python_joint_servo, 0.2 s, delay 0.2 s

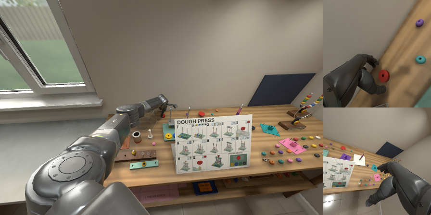R joints 114 30 -77 66 -95 87 -158, 587 -176 497, 0 0 -100, 96 26 0, 96, tips 15 -12 123, 21 106 124, 4 106 125, -13 107 122, -28 104 102. L joints 66 40 -72 38 49 -47 32, 632 522 41, -7 15 -99, -91 -42 0, 69, tips 15 -4 124, 24 -89 126, 6 -89 126, -10 -40 66, -22 -39 59. Torso joints 355. Base. Head 40 36. Camera 64 57 642, 61 52 -60, 64 -77 -1
right.servo_j([1.987, 0.532, -1.339, 1.154, -1.663, 1.511, -2.764])
right.gripper.move(0.096)
right.move_thumb(0.015, -0.012, 0.123)
right.move_index(0.021, 0.106, 0.124)
right.move_middle(0.004, 0.106, 0.125)
right.move_ring(-0.013, 0.107, 0.122)
right.move_little(-0.028, 0.104, 0.102)
left.servo_j([1.148, 0.706, -1.251, 0.663, 0.858, -0.821, 0.554])
left.gripper.move(0.069)
left.move_thumb(0.015, -0.004, 0.124)
left.move_index(0.024, -0.089, 0.126)
left.move_middle(0.006, -0.089, 0.126)
left.move_ring(-0.010, -0.040, 0.066)
left.move_little(-0.022, -0.039, 0.059)
torso.move(0.355)
base.move(0.000, 0.000, 0.000)
head.move(0.697, 0.630)

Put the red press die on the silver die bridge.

right.servo_j([1.986, 0.532, -1.339, 1.153, -1.663, 1.511, -2.764])
left.servo_j([1.140, 0.693, -1.255, 0.645, 0.843, -0.806, 0.562])
left.gripper.move(0.059)
left.move_thumb(0.015, -0.009, 0.124)
left.move_index(0.024, -0.084, 0.125)
left.move_middle(0.006, -0.084, 0.126)
left.move_ring(-0.010, -0.041, 0.066)
left.move_little(-0.021, -0.039, 0.059)
head.move(0.696, 0.629)
